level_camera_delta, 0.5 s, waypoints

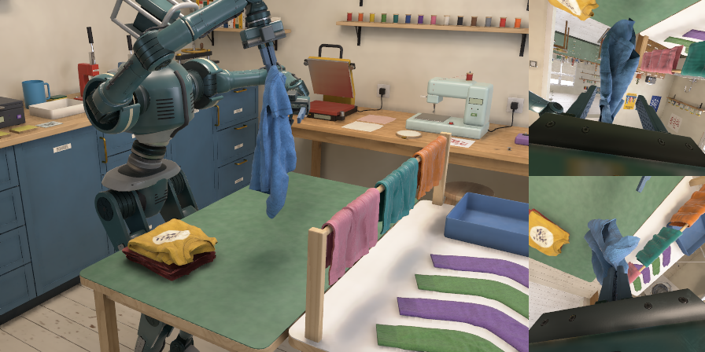R 22 218 1498, 27 96 -9, 90 -22 37, 4. L 71 394 1664, -23 24 -94, 97 -1 -24, 70. Base. Camera 1534, 0 33 94, 100 0 0

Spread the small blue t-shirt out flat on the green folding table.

R500500500500500500497 L490503492498500501492 B500500500
